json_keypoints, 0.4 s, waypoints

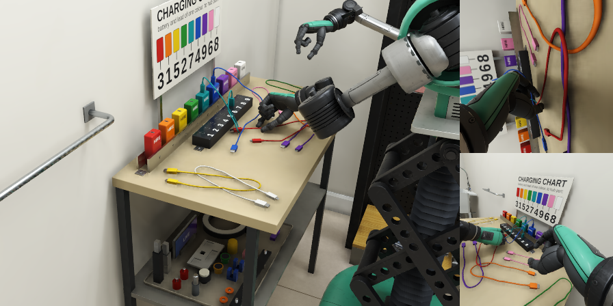R 460 -303 163, 6 62 -78, 79 45 42, 14, tips 15 27 124, 15 67 126, 6 44 74, -10 40 66, -22 39 60. L 489 -35 12, 52 56 -65, -74 67 0, 6, tips 15 -31 124, 15 -62 125, 7 -44 74, -10 -40 66, -21 -39 60. Base. Camera 1 1328 744, 34 -80 -50, -91 -42 4
{"right": {"points": [452.7, -376.9, 256.7, 446.8, -310.4, 155.5, 473.4, -295.0, 169.8], "thumb": [15.3, 26.6, 124.2], "index": [15.3, 67.3, 125.6], "middle": [6.1, 43.7, 74.2], "ring": [-9.8, 40.1, 66.2], "little": [-21.5, 38.7, 59.8]}, "left": {"points": [427.0, -102.1, 90.0, 479.0, -25.7, 12.4, 498.6, -43.5, 12.5], "thumb": [15.1, -31.5, 124.3], "index": [15.4, -62.3, 125.2], "middle": [6.6, -43.6, 74.0], "ring": [-9.7, -40.1, 66.0], "little": [-21.2, -39.3, 59.7]}, "base": [0.0, 0.0, 0.000]}

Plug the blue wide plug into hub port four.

{"right": {"points": [453.2, -376.9, 257.2, 447.4, -310.4, 156.1, 474.0, -295.0, 170.3], "thumb": [15.5, 26.5, 124.1], "index": [15.0, 67.3, 124.8], "middle": [6.1, 43.8, 74.7], "ring": [-9.9, 40.2, 65.6], "little": [-21.3, 38.6, 59.8]}, "left": {"points": [427.2, -103.0, 87.2, 480.7, -27.3, 10.3, 495.7, -40.6, 10.3], "thumb": [15.4, -39.8, 122.2], "index": [16.3, -55.4, 123.2], "middle": [6.6, -43.6, 72.0], "ring": [-9.7, -40.2, 64.0], "little": [-21.2, -39.3, 57.7]}}
